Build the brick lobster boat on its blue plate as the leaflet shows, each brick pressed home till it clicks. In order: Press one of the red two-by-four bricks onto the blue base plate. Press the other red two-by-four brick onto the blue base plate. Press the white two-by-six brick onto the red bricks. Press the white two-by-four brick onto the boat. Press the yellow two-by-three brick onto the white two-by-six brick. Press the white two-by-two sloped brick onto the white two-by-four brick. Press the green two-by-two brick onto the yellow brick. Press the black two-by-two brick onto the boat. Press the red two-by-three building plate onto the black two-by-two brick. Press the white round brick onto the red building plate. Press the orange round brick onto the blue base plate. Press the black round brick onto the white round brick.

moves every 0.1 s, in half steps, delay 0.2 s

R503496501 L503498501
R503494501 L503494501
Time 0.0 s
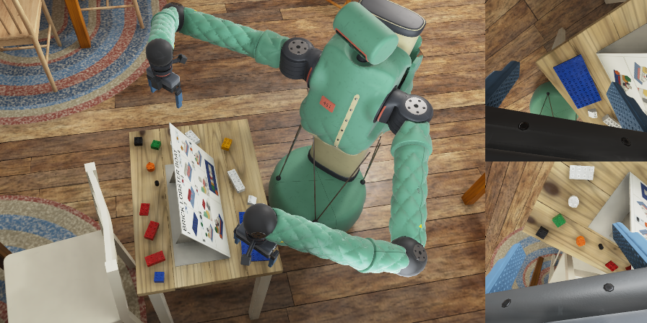C557 R447801513500600500581500441110e447800627 L524809371500600500419500559110e639805370

R503488501e495494491 L503488501e492496502
R504478500e495484491 L503480501e492486502
R504470500e496474493 L504470500e492476502
R504462500e496468493 L504462500e492470502
R503454501e495462491 L503456501e490462503
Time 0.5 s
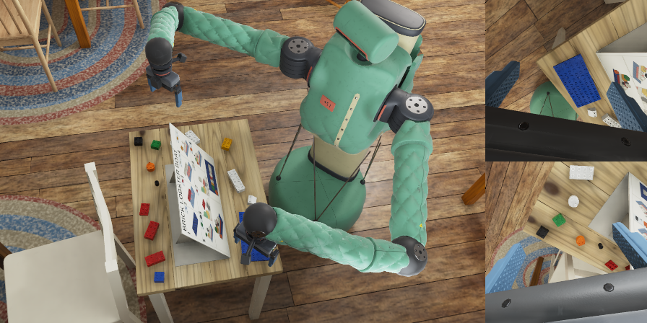C557 R447799513500600500581500441110e447798626 L524807371500600500419500559110e639803370

R503446501e496458488 L503448501e488454502
R503446501e495462487 L503446501e487458505
R503448501e495464487 L503448501e488460504
R503454501e496462488 L503454501e490460503
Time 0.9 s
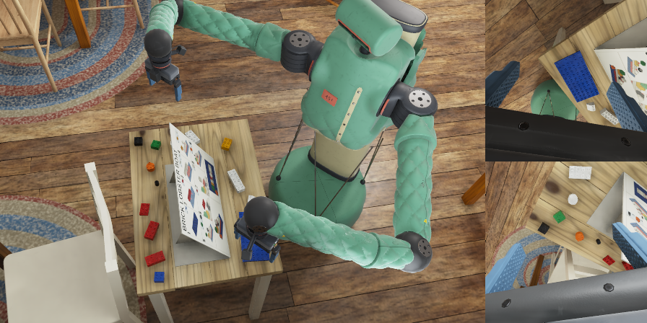C557 R447790513500600500581500441110e447790626 L524798371500600500419500559110e639795370

R503458501e496462493 L503458501e490462503
R504454500e495460491 L503456501e490462503
R504450500e497456490 L503452501e490458503
R503454501e495462491 L504456500e490462503
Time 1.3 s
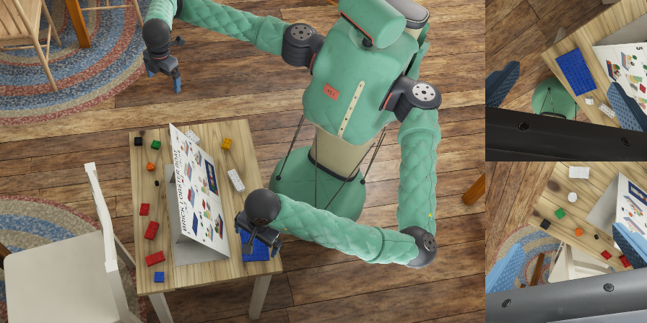C557 R447780513500600500581500441110e447781626 L524789371500600500419500559110e639786370

R503454501e495462491 L504454500e490460503
R504452500e495458491 L503452501e490458503
R505450502e495456491 L504450503e490456503
R504450503e497456490 L504450503e488456504
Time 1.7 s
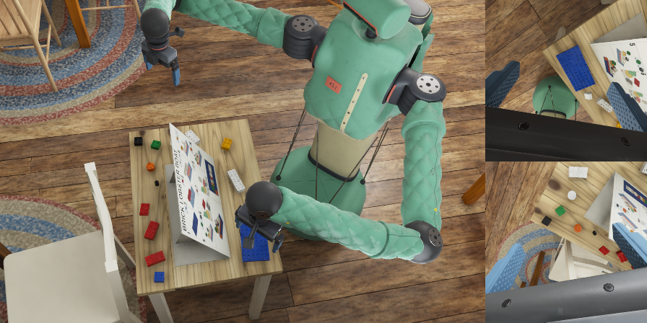C557 R447771513500600500581500441110e446772626 L524779371500600500419500559110e639776370

R503452501e497458490 L503452501e488458504
R503450501e496456488 L503450501e488456502
R504456500e496462488 L503458501e490462503
R503462501e496470488 L504464500e488468504
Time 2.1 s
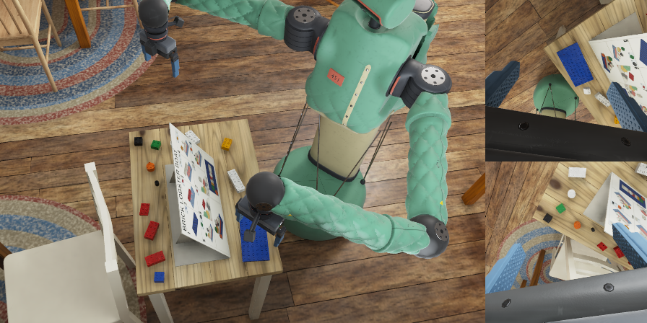C557 R447761513500600500581500441110e447762626 L524769371500600500419500559110e639767370

R503464501e496472488 L504466500e488470504
R503462501e496468488 L503460501e488466504
R504458500e496464488 L503458501e488466504
R504456500e496462488 L504456503e488462504
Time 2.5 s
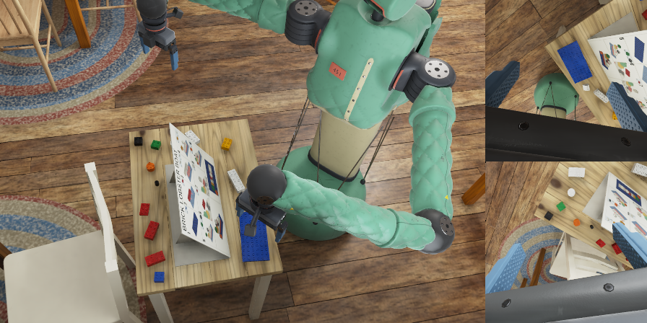C557 R447752513500600500581500441110e447752626 L524761371500600500419500559110e639757370

R504454500e496460488 L505454502e490460503
R504456503e497464490 L504458500e488462504
R503458501e496468488 L503462501e487466505
R504464500e496470488 L503466501e487470505
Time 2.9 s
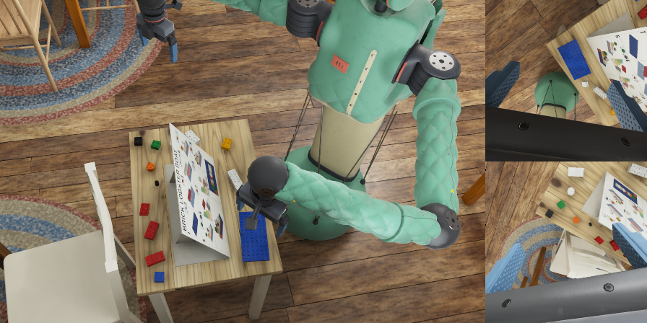C557 R447745513500600500581500441110e447745626 L524753371500600500419500559110e639750370

R504462500e496466488 L503460501e488466504
R503458501e495464491 L503458501e488464502
R503460501e495464491 L505462502e488466502
R505470502e497466495 L505470502e490472503
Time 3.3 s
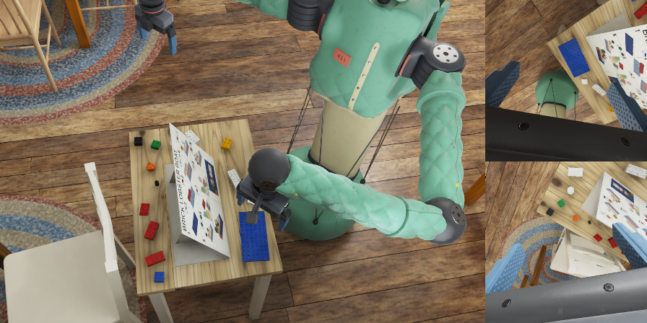C557 R447737513500600500581500441110e447738626 L524745371500600500419500559110e639742370

R504478500e496476493 L504478500e492480502
R504488500 L503488501
R503494501
hold
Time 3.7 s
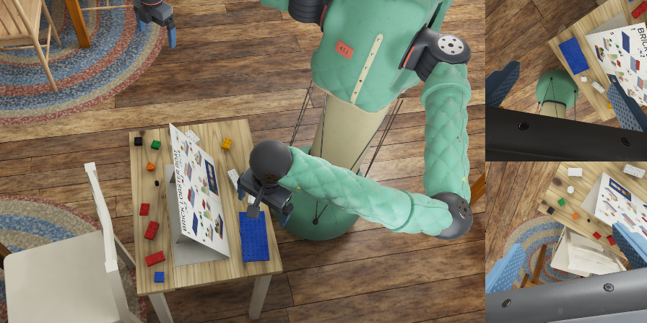C557 R447731513500600500581500441110e447730627 L524739371500600500419500558110e640736370

hold
hold
hold
B498499505
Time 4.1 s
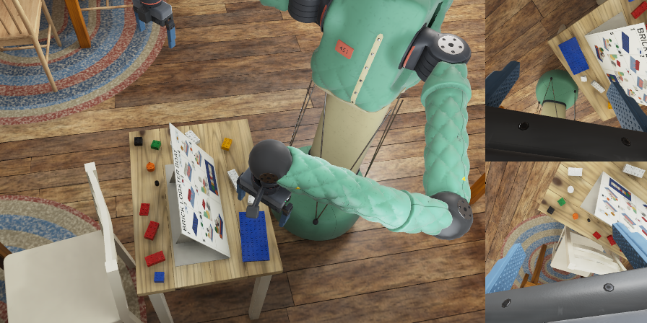C557 R447731513500600500581500441110e447730627 L523739371500600500419500559110e639736370

B495496515
B490491528
B485487541
B481484553
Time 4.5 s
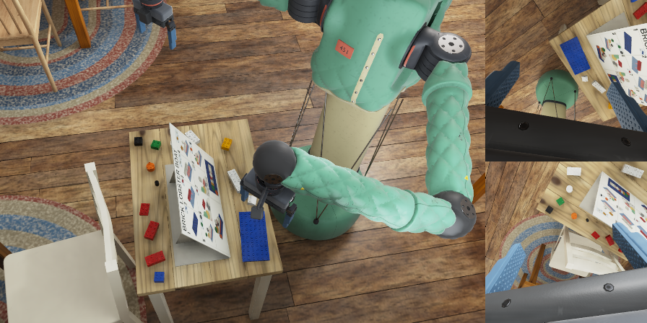C557 R447731510500600500582500443110e446730625 L527739370501600500418500557110e643736371

B478481564
B476479570
B474478574
B473477578
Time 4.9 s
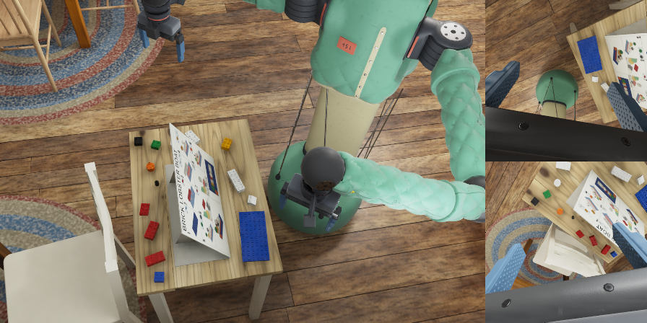C557 R455731494500600500590500456110e436730606 L555739367500600500410500544110e669735385

B474477577
B475478573
B477481564
B480484556
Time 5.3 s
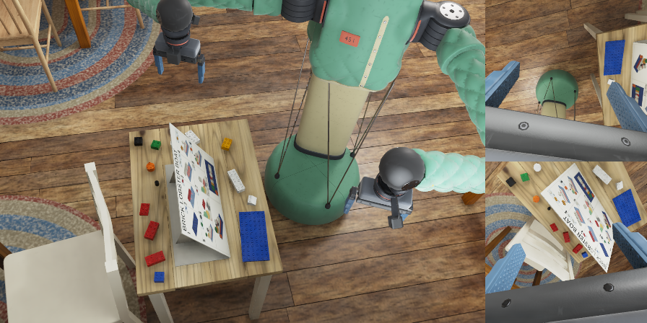C557 R472731468500600500598500480110e425730569 L600739370500600500402500520110e709736419

B484487545
B489490533
B494494519
hold
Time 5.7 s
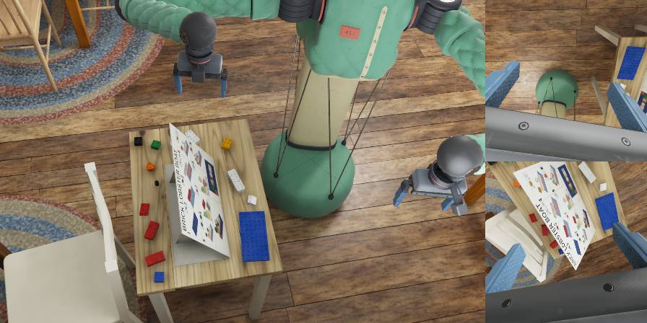C557 R485731456500600500600500493110e424730552 L625739377500600500400500506110e723736437

hold
hold
hold
hold
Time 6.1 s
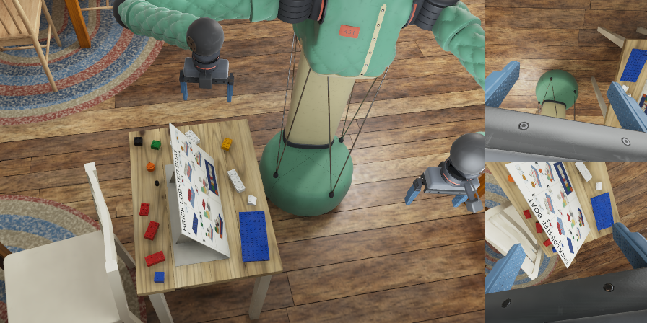C557 R488731453500600500600500497110e424730547 L631739378500600500400500503110e727736442

hold
hold
hold
hold
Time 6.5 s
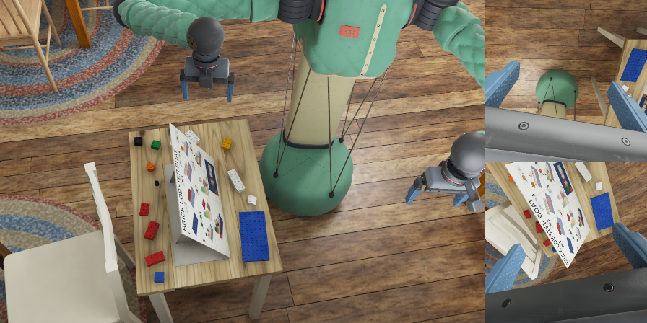C557 R488731453500600500600500497110e424730548 L631739379500600500400500503110e727736442

hold
hold
hold
Re503492494
hold
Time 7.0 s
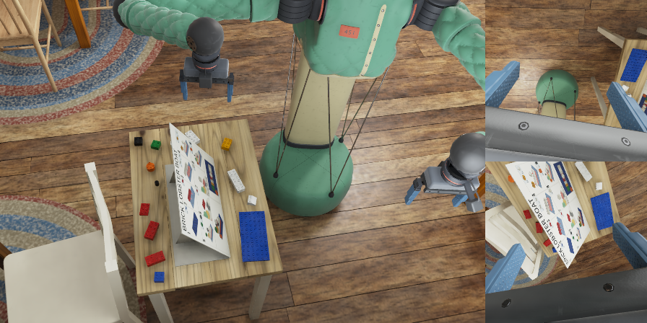C557 R488731453500600500600500497110e424730548 L631739378500600500400500503110e727736442

Re503486496
hold
Re503486496
hold
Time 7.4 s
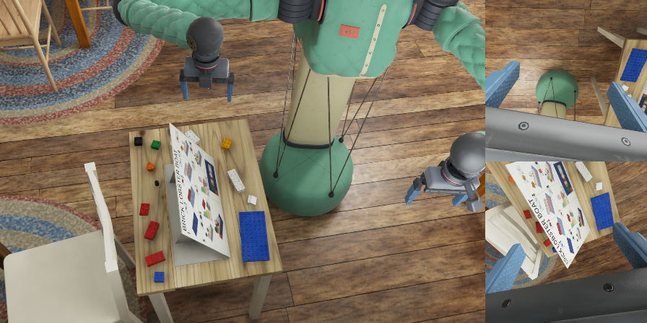C557 R488731453500600500600500497110e424728549 L631739379500600500400500503110e727736442

Re502490495
Re501488497
hold
Re503484494
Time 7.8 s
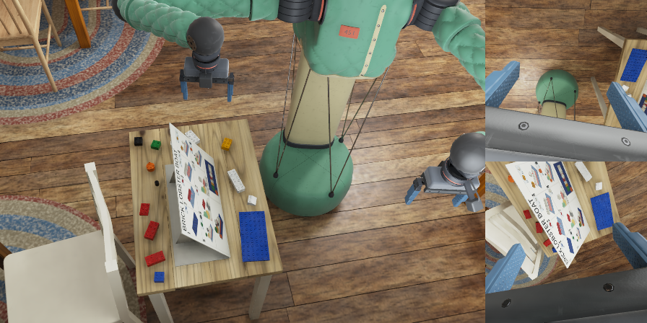C557 R488731453500600500600500497110e424724551 L630739378500600500400500503110e727735442

hold
Re503484494
hold
Re503484494
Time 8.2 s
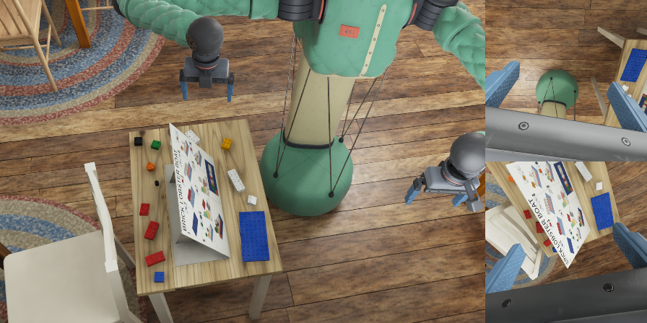C557 R488731453500600500600500497110e424723552 L630739379500600500400500503110e727735442

hold
Re501488497
hold
Re503482494
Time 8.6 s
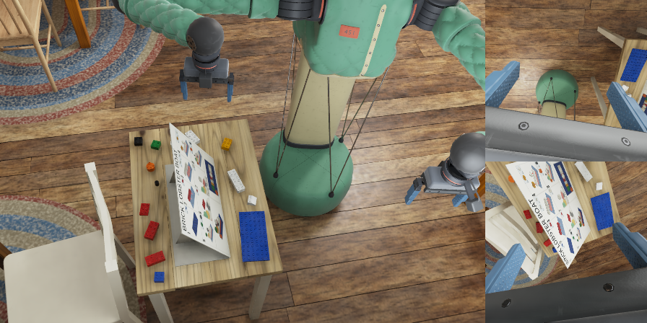C557 R487731453500600500600500497110e424720553 L630739378500600500400500503110e727736442

hold
Re503482494
hold
Re503482496
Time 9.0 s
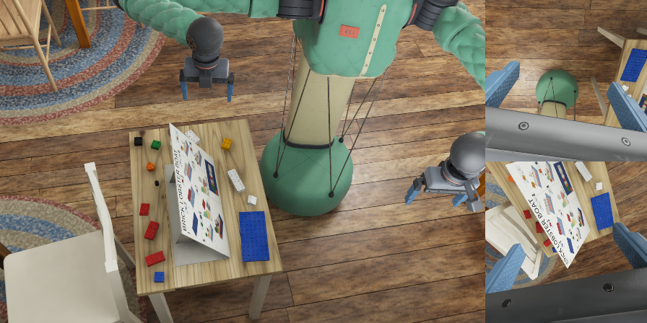C557 R488731453500600500600500497110e424718554 L631739379500600500400500503110e727736442

hold
Re504476498
hold
Re504476498
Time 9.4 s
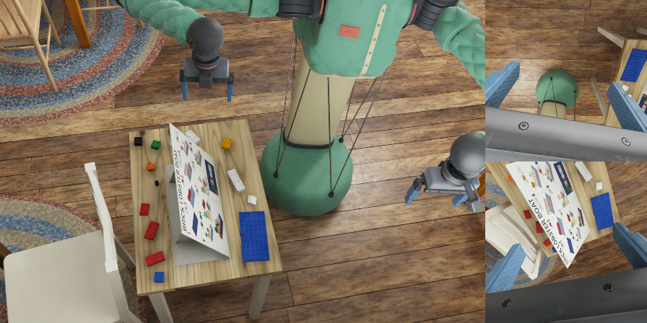C557 R488731453500600500600500497110e424716555 L630739379500600500400500503110e727736442

hold
Re504478495
Re504476498
hold
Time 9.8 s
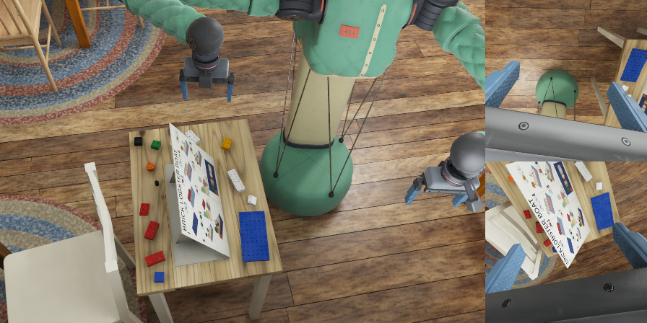C557 R488731453500600500600500497110e424712557 L631739379500600500400500503110e727736442

Re505472497
hold
Re506468499
Re508464498
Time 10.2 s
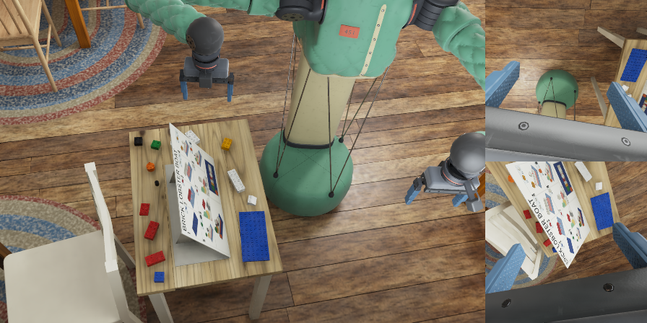C557 R488731453500600500600500497110e424710558 L630739379500600500400500503110e727736442

Re507464501
Re506470499
Re508466498
Re509460500
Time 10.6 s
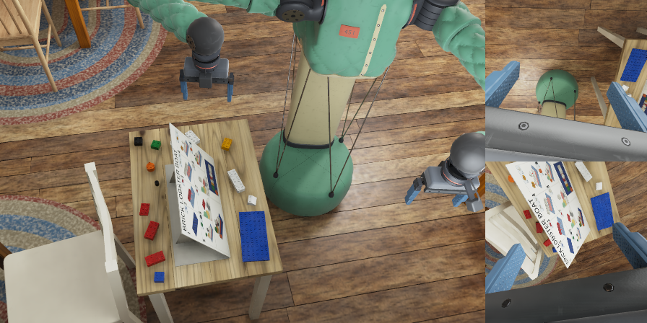C557 R488731453500600500600500497110e425704560 L631739379500600500400500503110e727736442

hold
hold
hold
hold
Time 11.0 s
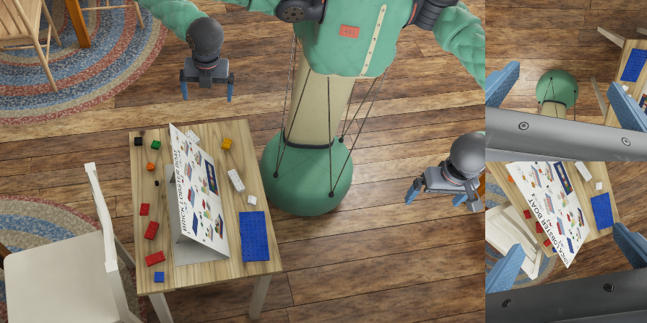C557 R488731453500600500600500497110e426701561 L630739379500600500400500503110e727735442

R489502497500506500476
R475510488500512500500e499514485
R457528471500524500500e496532475
R441544454500536500500e497530470
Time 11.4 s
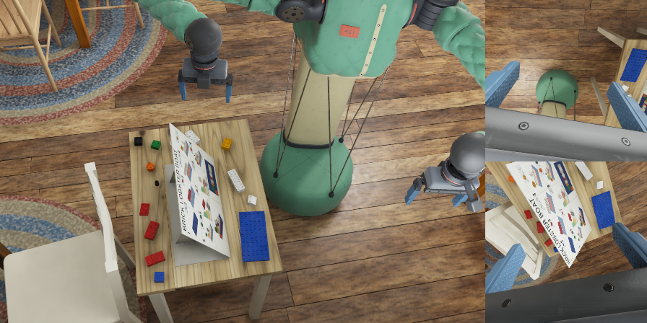C557 R485732452500600500600500492110e425703561 L631739379500600500400500503110e727736442

R431560439500550500500e502514465
R431570431498558501500e507492462
R432578425499564503500e510476456
R440576428499564503500e514470449
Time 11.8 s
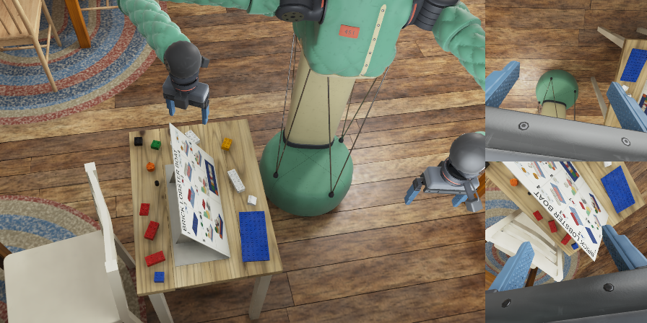C557 R473743441501600501594499465086e425709557 L630739378500600500400500503110e727736442

R446580429498568501500e516470441
R451582431498568501500e519470435
R455582433498566501500e523468429
R461584437496566502500e524474423
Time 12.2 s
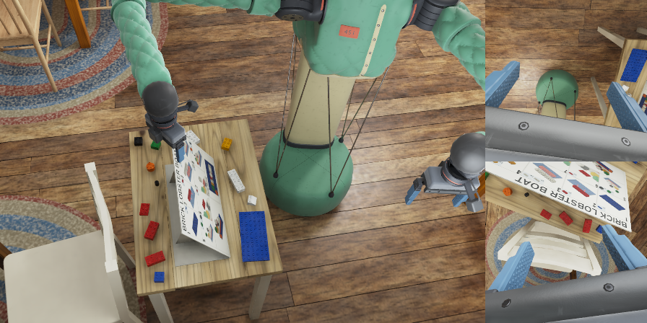C557 R460760425501600501567500425086e426706550 L631739378500600500400500503110e727736442

R466582441496566502500e527476420
R469586442498568501500
R474586444498566501500
R478592446498566501500
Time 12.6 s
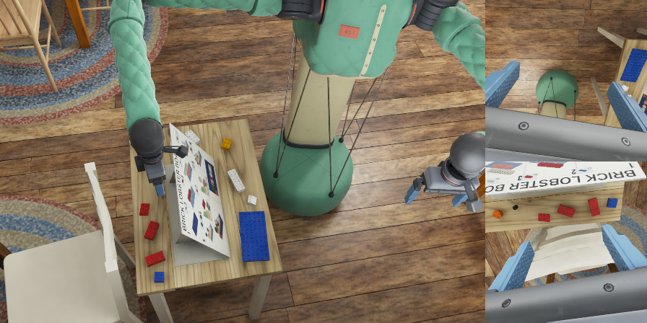C557 R450781410501600501518501402086e431701534 L630739378500600500400500503110e727736442

R480598447498566501500e538506402
R483598452498566501500e540512401
R485602456499566503500e542524400
R489606458498566501500e543536402
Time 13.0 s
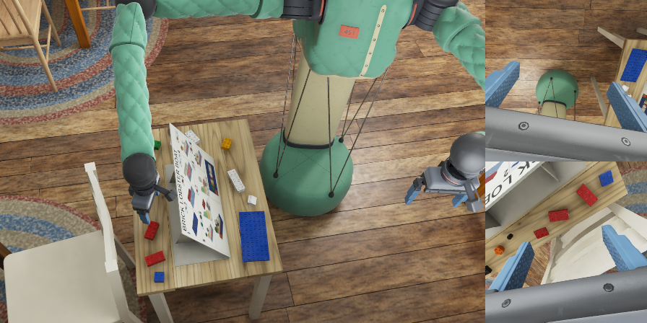C557 R446800400501600501476501403086e435702522 L630739378500600500400500503110e727736442

R491616462498566501500e546548400
R494620467496564502500
R497620474496560502500e535580422
R501608481498552501500e522602445
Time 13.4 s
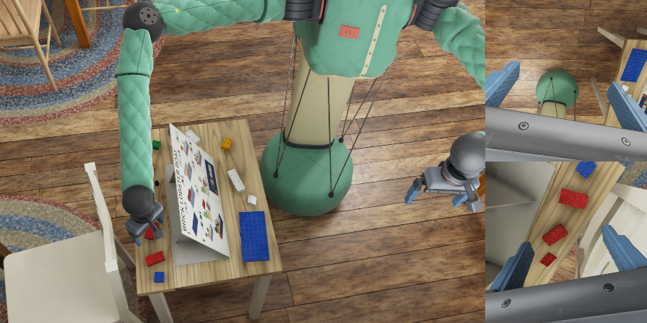C557 R442825391501600501433501426086e442707506 L631739379500600500400500503110e727735442

R502588492498540501500e512604464
R502572499498530501500e511592474
R503544501498520501500e511568478
R504528503498510501500e514548479
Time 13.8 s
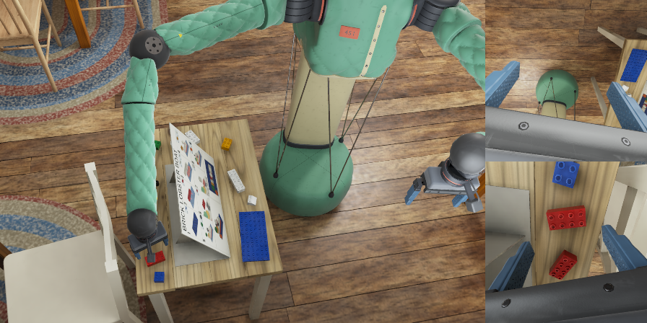C557 R442847387500600501412501453086e445724497 L630739378500600500400500503110e727735442

R503510501498504501500e516534480
R503502501e515522478
hold
hold
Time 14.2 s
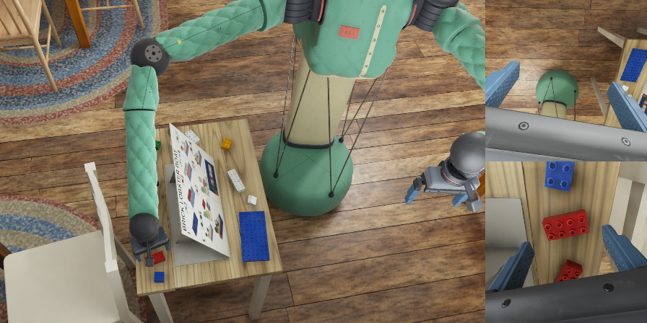C557 R442853387500600500409500459086e445732497 L631739379500600500400500503110e727736442

hold
hold
R502494504
R503490505
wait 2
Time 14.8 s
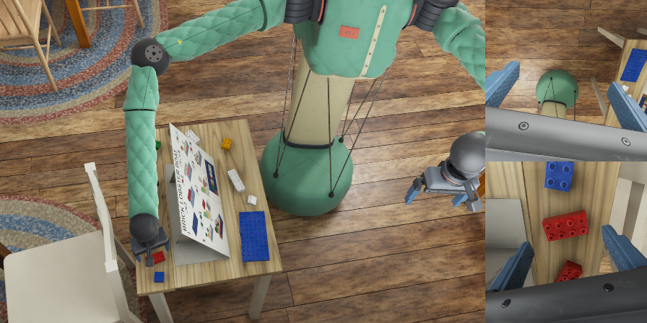C557 R442853387500600500409500459086e445732497 L630739379500600500400500503110e727736442

hold
R503508501e515534481
R504522498e516546480
R502534499e521546475
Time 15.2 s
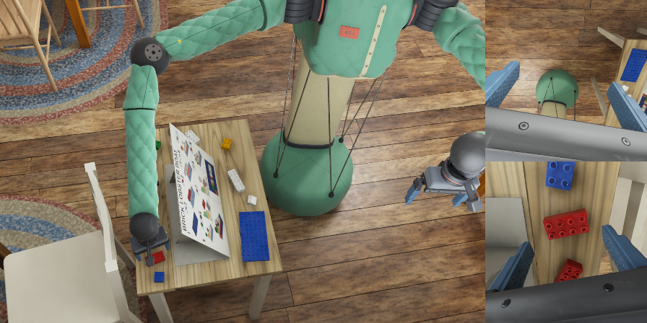C557 R442853387500600500409500459086e444733498 L631739379500600500400500503110e727735442

R503536501
R501534502
R502528504500500500460
R502514504500500500460
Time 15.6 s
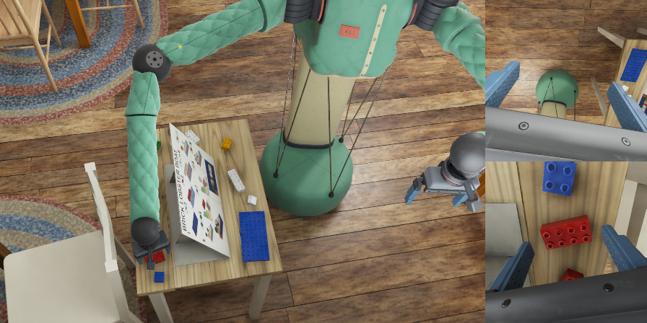C557 R442861386500600500409500459086e446739496 L630739378500600500400500503110e727735442

R502504504498500501460
R501498502498500501460
R501496502500500500460
R501496502500500500490
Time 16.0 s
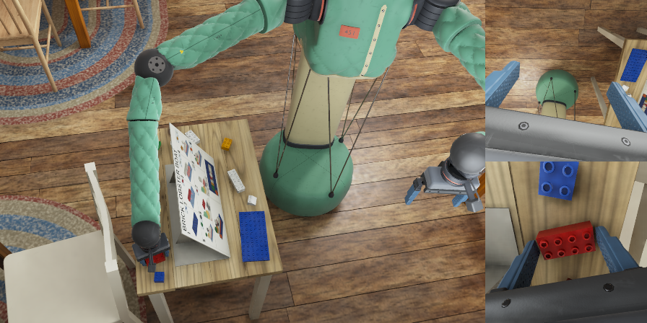C557 R442865387500600500409500459063e446740495 L631739378500600500400500503110e727735442

R501496502500500500490
R502496504500500500490
hold
hold
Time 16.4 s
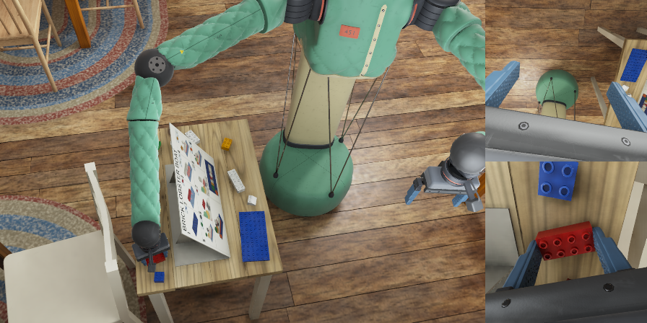C557 R442865386500600500409500459062e446740495 L631739378500600500400500503110e727735442

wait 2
R503482501
R504462498500498500500
R513436482500488500500
R524420464500478500500
R542414439500468500500
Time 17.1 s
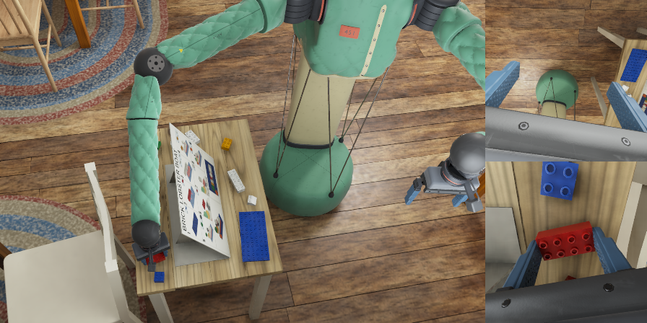C557 R443862386500600500409500459062e446739496 L630739378500600500400500503110e727735442

R558416421500460500500e558490423
R572426411501454502500
R579438410501452502500
R588446414500450500500
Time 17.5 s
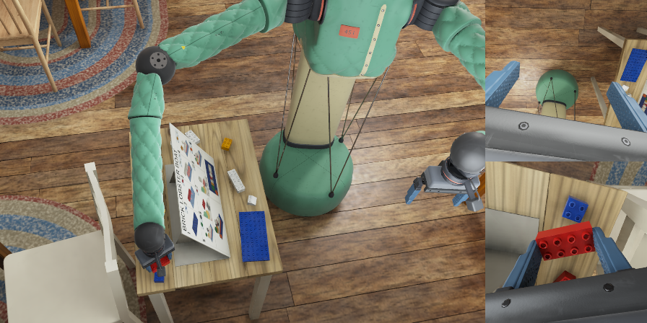C557 R451845374501600500421501439062e450733489 L631739379500600500400500503110e728735442

R597450423498448501500
R607460442498448501500
R615468465498450501500
R610484511500454500500e534498470 Le486504494
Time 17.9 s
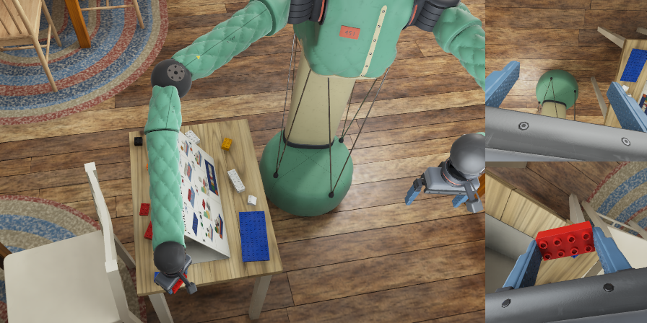C557 R468835355500600501448501415062e463732475 L630739378500600500400500503110e727735442

R604494550499456498500e504492495
R589508586499458498500e480492518
R576516607502460499500
R562520619502468499500
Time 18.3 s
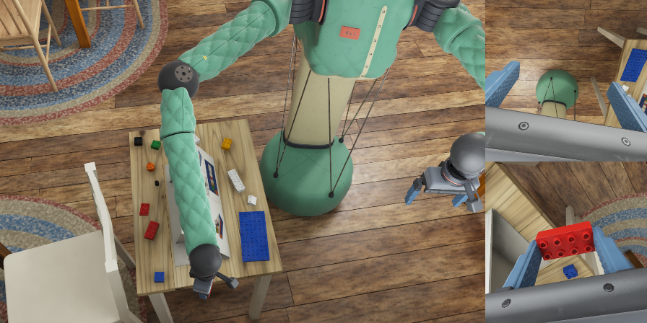C557 R494831357500600499485499401062e464727475 L631739378500600500400500503110e727735442

R553528624502478499500
R548530622502488499500e471504531
R549534624
R550536623
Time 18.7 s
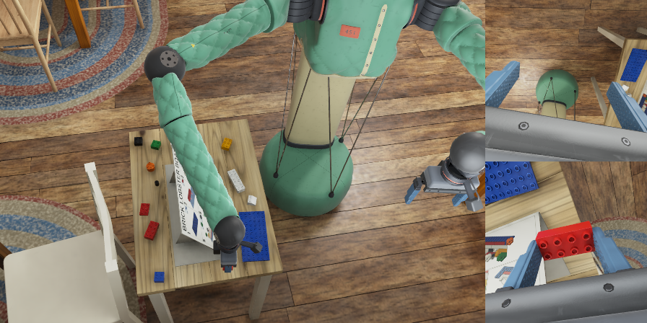C557 R506836378500600499505499400062e456725483 L631739379500600500400500503110e727735442

R553540619
R553544608
R554542587e492552507
R551544566e503550494
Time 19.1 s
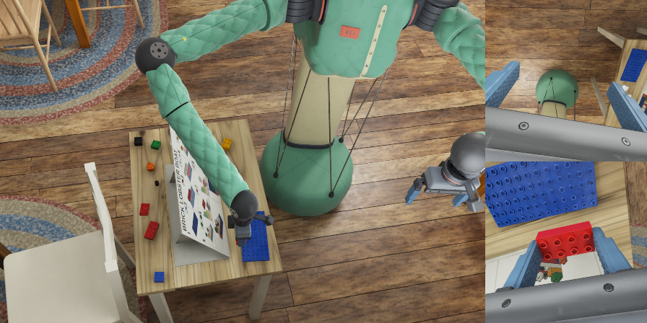C557 R516844403500600500507500400062e449726491 L631739379500600500400500503110e727735442

R542540543
R529528521
R515520510
R505512504
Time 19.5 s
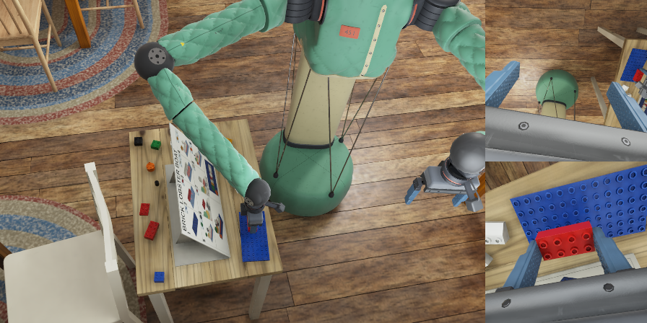C557 R527853417500600500507500400062e448733492 L630739379500600500400500503110e727735442

R499504503
R501502502
R501502502
hold
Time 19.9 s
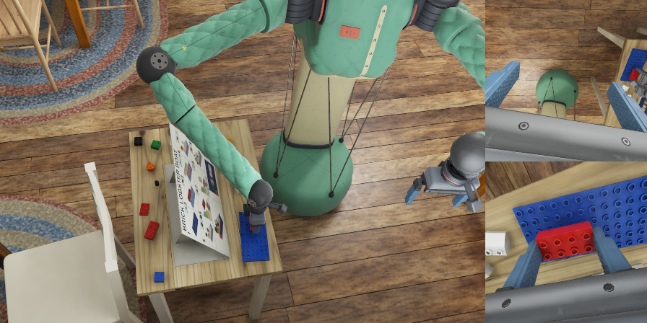C557 R528857418500600500507500400062e449735491 L630739379500600500400500503110e727735442

R501498502
hold
hold
hold
R501510502
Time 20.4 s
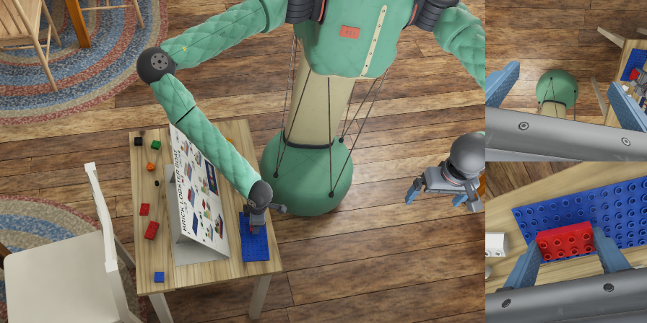C557 R528858418500600500507500400062e449735491 L631739378500600500400500503110e727735442

R498520501
R500518500
R503508501
R504504503
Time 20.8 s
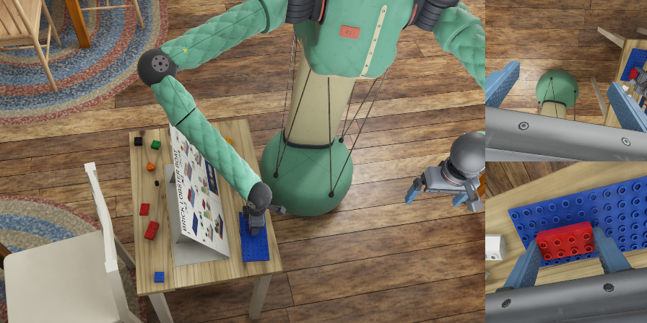C557 R527861418500600501507501400062e449737491 L631739379500600500400500503110e727735442

R502504504
R502506504
R502512504
R502518504
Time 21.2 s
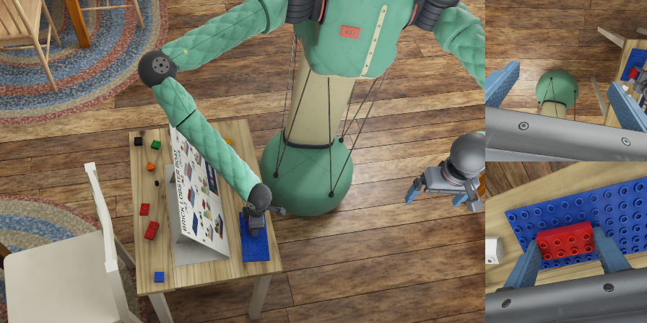C557 R528862418500600500507500400062e450737490 L631739379500600500400500503110e727735442

R502522504
R502522504
hold
hold
